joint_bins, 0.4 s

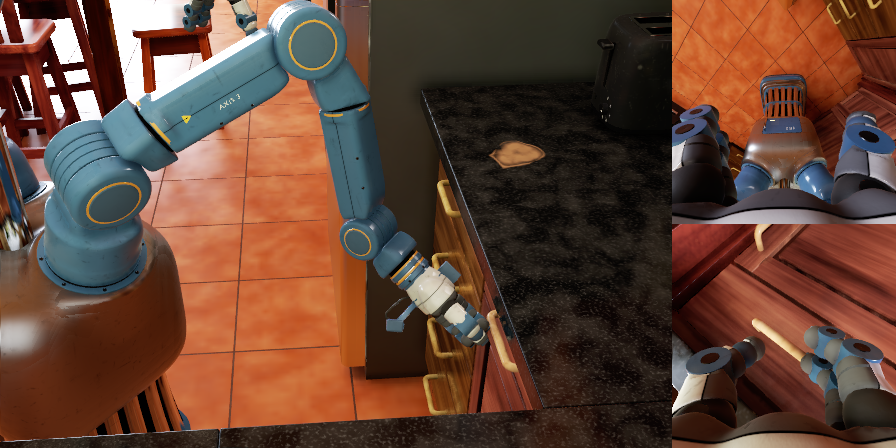R joints 18 49 -35 115 -134 44 47, 321 -612 811, 6 -84 -55, 68 44 -59, 35, tips 0 -30 116, 15 28 117, -17 29 118. L joints -38 31 -7 80 -14 80 126, 447 -23 1132, 0 0 -100, 0 -100 0, 115, tips 0 72 116, 15 -71 117, -15 -71 117. Torso joints 145. Camera -482 -955 1588, 66 49 -56, 59 -81 -1

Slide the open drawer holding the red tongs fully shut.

129 130 128 122 130 124 125 80 128 128 128 128 128 128 129 127 128 128 128 128 127 128 128 128 255 128 128 128 128 128 128 128 128 128 128
